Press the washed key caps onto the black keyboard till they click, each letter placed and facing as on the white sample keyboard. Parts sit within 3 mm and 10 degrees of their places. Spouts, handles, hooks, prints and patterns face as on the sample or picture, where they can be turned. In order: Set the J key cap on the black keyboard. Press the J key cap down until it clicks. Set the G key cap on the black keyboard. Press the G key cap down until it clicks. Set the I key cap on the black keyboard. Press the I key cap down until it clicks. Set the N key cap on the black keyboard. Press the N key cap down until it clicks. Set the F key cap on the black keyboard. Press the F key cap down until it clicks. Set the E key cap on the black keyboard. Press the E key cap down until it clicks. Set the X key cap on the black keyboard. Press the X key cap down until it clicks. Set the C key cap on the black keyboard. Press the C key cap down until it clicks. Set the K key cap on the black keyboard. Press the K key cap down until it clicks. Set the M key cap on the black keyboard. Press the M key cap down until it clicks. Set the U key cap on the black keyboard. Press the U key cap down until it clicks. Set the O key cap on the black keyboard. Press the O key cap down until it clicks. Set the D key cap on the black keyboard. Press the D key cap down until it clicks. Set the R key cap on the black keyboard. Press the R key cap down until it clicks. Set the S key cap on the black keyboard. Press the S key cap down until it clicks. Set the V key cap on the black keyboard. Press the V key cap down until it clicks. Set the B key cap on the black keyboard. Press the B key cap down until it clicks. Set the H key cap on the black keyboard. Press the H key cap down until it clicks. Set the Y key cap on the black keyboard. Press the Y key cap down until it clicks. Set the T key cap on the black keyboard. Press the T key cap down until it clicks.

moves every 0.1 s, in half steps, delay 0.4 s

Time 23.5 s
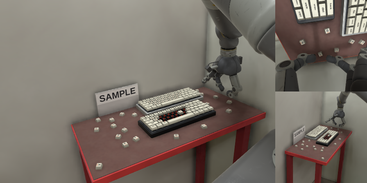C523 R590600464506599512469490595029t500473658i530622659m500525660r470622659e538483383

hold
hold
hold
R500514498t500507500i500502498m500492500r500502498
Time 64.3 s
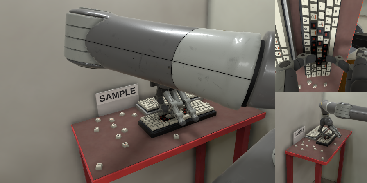C523 R523602430506599487543485411029t500473658i530617663m500525660r470624657e477516351

R503512492
R501520496498500498500e498520502
R501528496496500497500e499528506
R501538496494500497500t500499502
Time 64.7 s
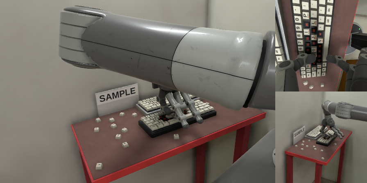C523 R524602425506599487543486411029t500473658i530623659m500525660r470624657e476515348

R503536494t500497504
Rt500496506
Rt500495507
R500502502500500500500t500494508
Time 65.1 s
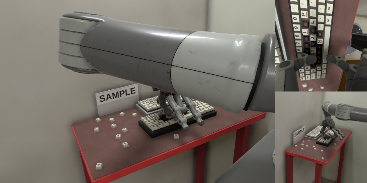C523 R524604425507599487543486411027t500475654i530625657m500525660r470624657e475518348

Rt500493509
R500506502t500493508
Rt500493506
hold
